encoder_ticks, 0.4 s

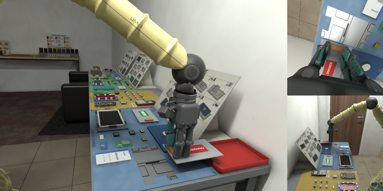R joints 140 -6 -13 87 16 -57 159, 830 -275 62, -2 1 -100, -10 100 1, 39. Torso joints 438. Base. Camera 613 -692 354, 23 93 -29, 97 -23 5
3641,1981,1900,3036,2227,1405,3857,39,438,0,0,2048

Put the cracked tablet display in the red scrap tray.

3536,1985,1876,2840,2238,1320,3895,30,438,0,0,2048
